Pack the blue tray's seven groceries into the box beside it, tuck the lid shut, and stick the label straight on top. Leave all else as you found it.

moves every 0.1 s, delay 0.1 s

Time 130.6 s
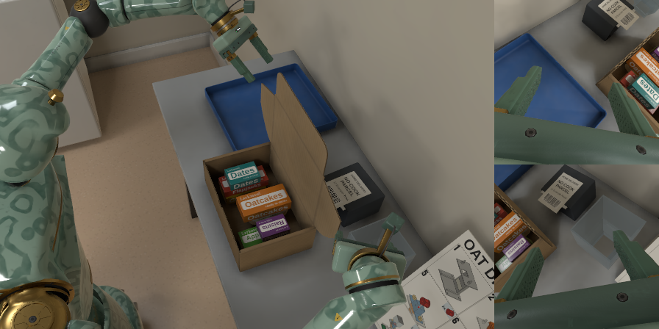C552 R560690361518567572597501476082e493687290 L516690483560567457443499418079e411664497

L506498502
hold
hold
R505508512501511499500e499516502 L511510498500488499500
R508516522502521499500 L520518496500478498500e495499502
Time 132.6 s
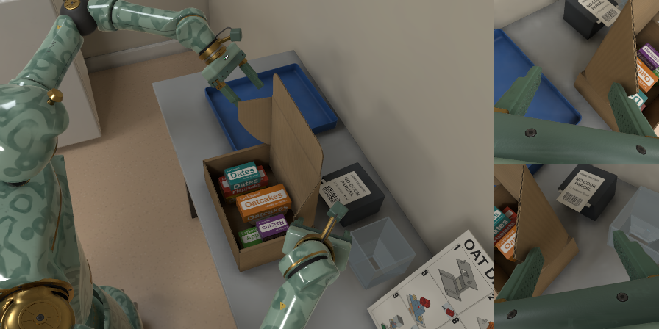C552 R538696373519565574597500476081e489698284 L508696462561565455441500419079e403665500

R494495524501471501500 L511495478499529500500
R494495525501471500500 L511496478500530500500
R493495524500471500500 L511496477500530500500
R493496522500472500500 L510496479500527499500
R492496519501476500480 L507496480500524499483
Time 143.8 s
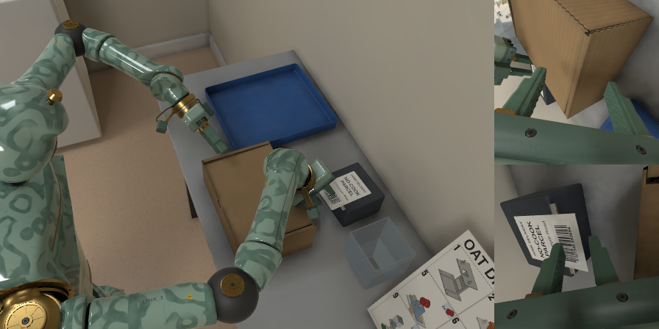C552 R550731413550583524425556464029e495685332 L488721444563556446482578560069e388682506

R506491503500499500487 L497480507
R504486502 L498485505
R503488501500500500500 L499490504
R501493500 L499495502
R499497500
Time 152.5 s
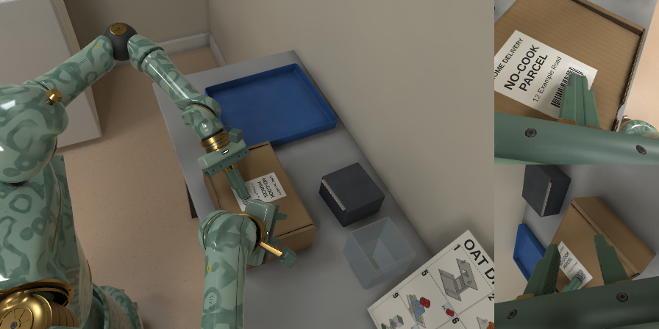C552 R517701373544574551477564426041e485668274 L501724407545564438419500441000e425675491

hold
hold
hold
L497490505
L495478512501500501513
L492472523
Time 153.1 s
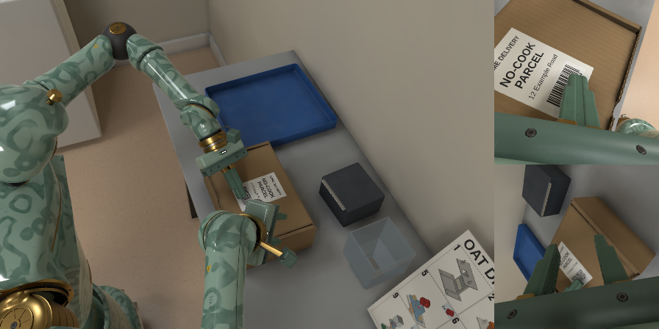C552 R518701373544574551477564426041e485668274 L500721409545564438419500441000e422673492

L488474534500500500525
L487477541
L486480544500501500515
L486482546
L486483546500500501513
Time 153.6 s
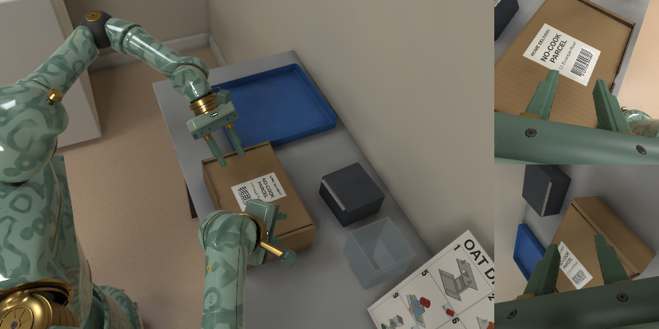C552 R517701373544574551477564426041e485668274 L494708429545564438419500442043e405672501

L486484542
L488485536500500500504
L492489526
L495494516
L498497507
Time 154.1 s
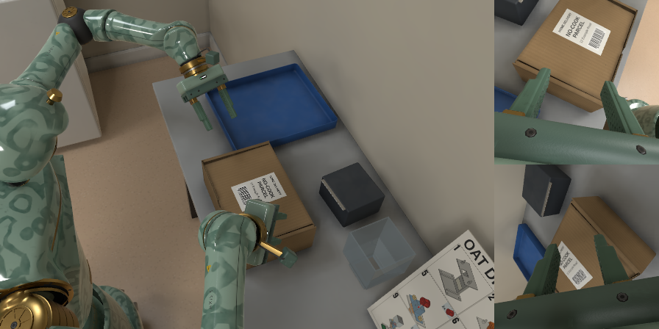C552 R517701373544574551477564426041e485668274 L488701449545564438419500442060e394673504

hold
hold
hold
hold
hold
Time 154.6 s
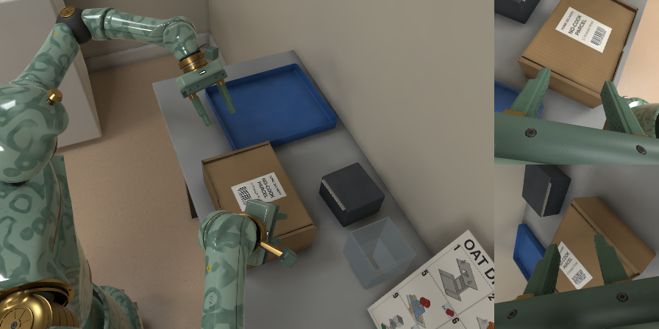C552 R517701373544574551477564426041e485668274 L488701450545564438419500442060e394673504

hold
hold
hold
hold
hold
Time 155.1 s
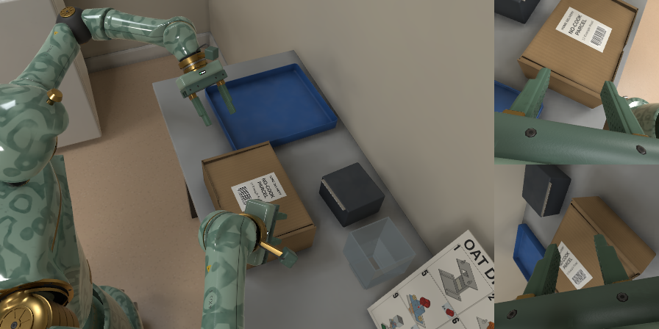C552 R517701373544574551477564426041e485668274 L488701450545564438419500442060e394673504

done
